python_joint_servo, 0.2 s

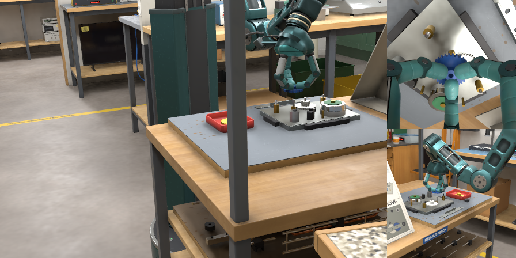R joints 22 20 105 -42 -109 -121, 422 -215 87, 1 0 -100, 19 98 0, 10, tips 0 -14 136, 12 7 136, -11 6 136. Torso joints 652. Base. Camera 1034 -1368 411, -61 73 -31, 78 63 -5
arm.servo_j([0.389, 0.346, 1.834, -0.731, -1.910, -2.114])
arm.gripper.move(0.010)
arm.move_thumb(0.000, -0.014, 0.136)
arm.move_index(0.012, 0.007, 0.136)
arm.move_middle(-0.011, 0.006, 0.136)
torso.move(0.652)
base.move(0.000, 0.000, 0.000)

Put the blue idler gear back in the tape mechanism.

arm.servo_j([0.389, 0.332, 1.809, -0.722, -1.881, -2.086])
arm.gripper.move(0.000)
arm.move_thumb(0.000, -0.004, 0.129)
arm.move_index(-0.004, 0.000, 0.123)
arm.move_middle(0.002, -0.001, 0.126)
